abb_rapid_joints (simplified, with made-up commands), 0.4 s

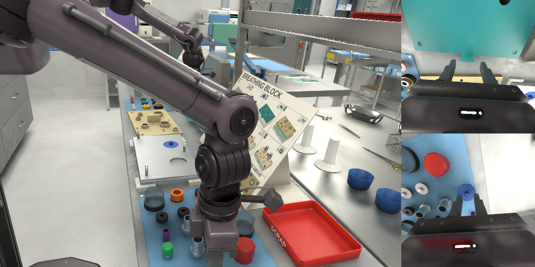R joints 93 69 -124 81 -58 5 -66, 447 -480 898, 0 0 -100, -18 -98 0, 27. L joints 91 29 -124 57 -61 18 -57, 601 291 918, 0 0 -100, 0 -100 0, 56. Torso joints 834. Base. Camera 297 -837 1321, 27 87 -40, 96 -28 6
T_ROB_R: MoveAbsJ [92.8,68.6,-124.3,81.5,-58.5,5.5,-65.8], v10, fine, tool0;
T_ROB_R: g_MoveTo 26.5;
T_ROB_L: MoveAbsJ [90.6,28.7,-124.2,56.8,-60.9,18.1,-57.3], v10, fine, tool0;
T_ROB_L: g_MoveTo 56.3;
Set_torso [833.9];
Set_base [0.0,0.0,0.0];

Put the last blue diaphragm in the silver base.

T_ROB_R: MoveAbsJ [92.7,68.4,-124.2,81.7,-58.5,5.3,-65.4], v10, fine, tool0;
Set_base [0.1,-0.1,0.0];
